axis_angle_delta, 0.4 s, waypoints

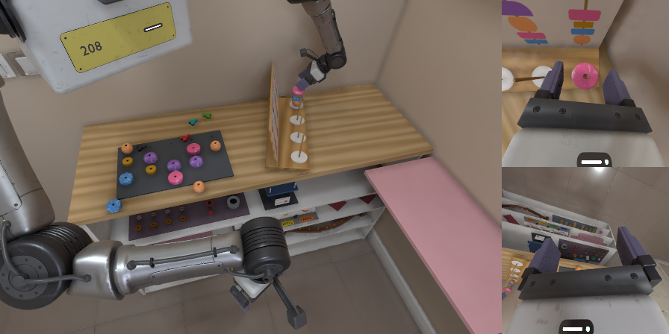R 507 -42 1082, 0 0 -100, 0 -100 0, 94. L 8 703 994, -56 -36 -75, -54 84 0, 66. Base. Camera 630 -195 1679, -46 45 -76, 69 73 1

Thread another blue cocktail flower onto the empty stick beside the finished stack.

right position: 0.0 -0.1 0.0; rotation: -0.88 0.46 -0.11 0.1
left position: -2.2 -13.2 8.1; rotation: -0.14 0.01 0.99 2.2; gripper: 6.3
base: 0.0 0.0 0.0
